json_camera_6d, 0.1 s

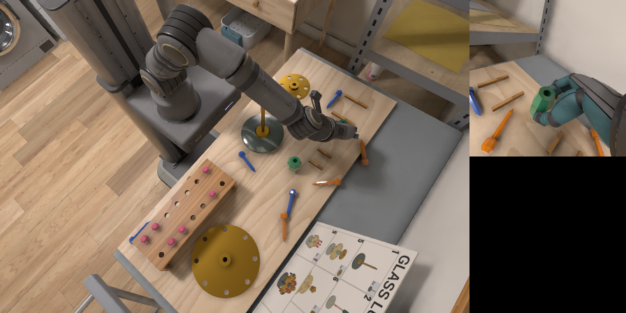R 304 -76 785, 22 -8 97, 94 26 -19, 29, tips 13 18 104, 20 60 105, 5 60 105. Base. Camera 804, -8 -38 -92
{"arm": {"position": [0.304, -0.076, 0.785], "rotation": [0.241, -0.961, -0.137, 0.945, 0.264, -0.194], "gripper": 0.029, "thumb": [0.013, 0.018, 0.104], "index": [0.020, 0.060, 0.105], "middle": [0.005, 0.060, 0.105]}, "base": [0.000, 0.000, 0.000]}

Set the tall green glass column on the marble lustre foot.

{"arm": {"position": [0.267, -0.105, 0.730], "rotation": [0.169, -0.981, -0.096, 0.968, 0.183, -0.171], "gripper": 0.014, "thumb": [0.014, 0.033, 0.101], "index": [0.019, 0.052, 0.103], "middle": [0.005, 0.052, 0.103]}, "base": [0.000, 0.000, 0.000]}
